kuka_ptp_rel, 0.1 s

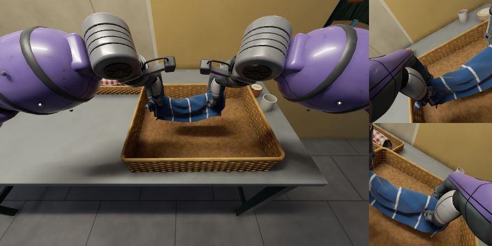R joints 110 44 -74 122 54 -86 77, 512 -80 177, 0 13 -99, 100 0 0, 2, tips 16 40 122, 21 57 124, 4 57 124, -12 54 122. L joints 106 41 -69 122 52 -91 79, 511 73 181, 1 -13 -99, -100 -4 0, 0, tips 15 -42 123, 21 -55 126, 4 -52 125, -13 -47 121. Torso joints 383. Base. Head 0 49. Camera 179 0 460, 66 0 -75, 0 -100 0

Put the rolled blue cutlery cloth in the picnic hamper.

R: PTP_REL {A1 -1.35, A2 -0.08, A3 -0.66, A4 -0.68, A5 -1.61, A6 1.18, A7 -0.19}
R: GRIP(0.0)
L: PTP_REL {A1 -1.45, A2 0.03, A3 -0.75, A4 -0.62, A5 -1.74, A6 1.34, A7 -0.23}
